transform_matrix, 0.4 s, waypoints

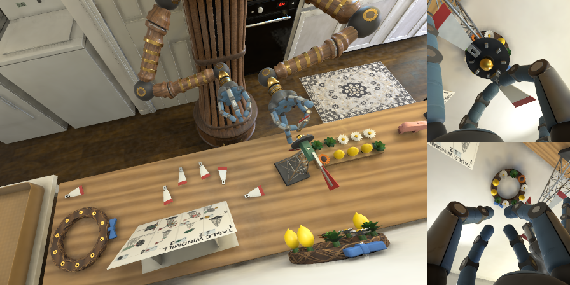R 618 -52 1039, 100 6 -1, -5 96 26, 32, tips 0 -26 178, 27 0 179, 0 26 179, -27 0 179. L 758 150 1071, 99 13 -5, -13 99 2, 7, tips 0 13 163, 130 0 170, 0 -14 163, -141 0 161. Base. Camera 1099 -201 1754, -47 2 -88, 20 98 -9
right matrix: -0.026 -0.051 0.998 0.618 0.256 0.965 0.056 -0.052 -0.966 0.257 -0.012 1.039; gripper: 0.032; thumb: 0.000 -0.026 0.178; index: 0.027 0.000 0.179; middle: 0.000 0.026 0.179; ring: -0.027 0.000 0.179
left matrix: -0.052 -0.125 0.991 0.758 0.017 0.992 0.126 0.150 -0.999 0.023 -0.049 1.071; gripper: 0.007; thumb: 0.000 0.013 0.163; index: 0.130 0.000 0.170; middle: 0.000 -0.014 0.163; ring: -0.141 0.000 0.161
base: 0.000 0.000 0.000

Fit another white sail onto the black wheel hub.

right matrix: -0.023 -0.050 0.998 0.618 0.256 0.965 0.054 -0.051 -0.966 0.257 -0.009 1.039; thumb: 0.000 -0.026 0.179; index: 0.026 0.000 0.180; ring: -0.026 0.000 0.179
left matrix: -0.053 -0.127 0.991 0.770 0.014 0.992 0.128 0.151 -0.999 0.021 -0.051 1.074; gripper: 0.000; thumb: 0.000 0.008 0.160; index: 0.131 0.000 0.170; middle: 0.000 -0.007 0.158
